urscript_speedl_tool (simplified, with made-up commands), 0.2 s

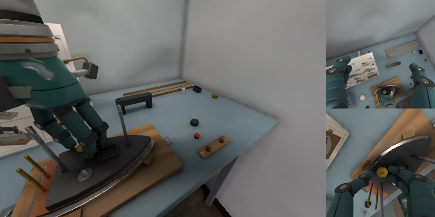R -153 161 133, -1 100 -1, 97 1 -25, 30, tips 0 -23 145, 12 25 146, -12 23 147. L -241 -176 312, -1 86 51, 99 -6 13, 126, tips 0 75 145, 12 -74 147, -12 -74 147. Base. Head -8 32. Camera 226, 0 53 85, 100 0 0

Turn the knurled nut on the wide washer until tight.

right: speedl(in_tool([0.007, 0.001, -0.012, 0.00, 0.00, -0.14]), a=5)
right: rq_move(203)
right: set_thumb([0.000, 0.000, 0.000])
right: set_index([0.000, -0.016, 0.001])
right: set_middle([0.000, 0.000, 0.000])
left: speedl(in_tool([0.000, 0.000, 0.000, 0.00, 0.00, 0.00]), a=5)
left: rq_move(0)
left: set_thumb([0.000, 0.000, 0.000])
left: set_index([0.000, 0.000, 0.000])
left: set_middle([0.000, 0.000, 0.000])
set_base([0.000, 0.000, 0.00])
set_head([0.00, 0.00])
